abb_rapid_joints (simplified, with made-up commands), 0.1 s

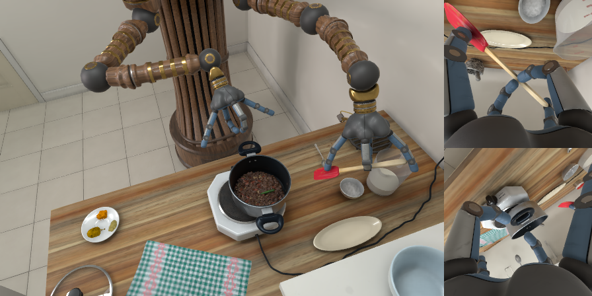R joints 37 92 -87 119 50 -78 75, 758 -31 187, 69 14 -71, 69 14 71, 46, tips 0 -33 163, 146 0 158, 0 33 163, -146 0 157. L joints 21 98 -89 38 86 -64 -22, 1075 273 229, 55 -3 -83, -63 64 -44, 5, tips 0 12 162, 120 -1 175, 0 -12 162, -117 -1 176. Torso joints 140. Camera 1453 -260 1004, -62 13 -78, 30 95 -8
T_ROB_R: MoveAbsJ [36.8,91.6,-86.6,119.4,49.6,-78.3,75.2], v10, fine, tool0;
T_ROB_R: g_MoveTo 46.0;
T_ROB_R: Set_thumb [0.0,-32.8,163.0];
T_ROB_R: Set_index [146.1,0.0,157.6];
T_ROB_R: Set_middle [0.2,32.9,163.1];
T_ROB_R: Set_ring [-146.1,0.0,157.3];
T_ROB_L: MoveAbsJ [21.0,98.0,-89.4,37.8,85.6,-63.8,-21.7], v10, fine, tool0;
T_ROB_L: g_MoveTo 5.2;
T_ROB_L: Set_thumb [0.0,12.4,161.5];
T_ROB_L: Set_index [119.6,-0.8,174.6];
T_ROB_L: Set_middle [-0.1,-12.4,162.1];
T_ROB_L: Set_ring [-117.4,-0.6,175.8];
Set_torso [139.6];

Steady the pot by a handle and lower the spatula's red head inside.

T_ROB_R: g_MoveTo 45.8;
T_ROB_R: Set_index [146.1,0.0,157.7];
T_ROB_R: Set_middle [0.2,32.5,162.9];
T_ROB_R: Set_ring [-146.2,0.0,157.2];
T_ROB_L: g_MoveTo 0.0;
T_ROB_L: Set_thumb [0.0,6.0,157.3];
T_ROB_L: Set_index [115.6,-0.3,176.4];
T_ROB_L: Set_middle [0.0,-3.1,154.1];
T_ROB_L: Set_ring [-115.5,-0.1,176.8];
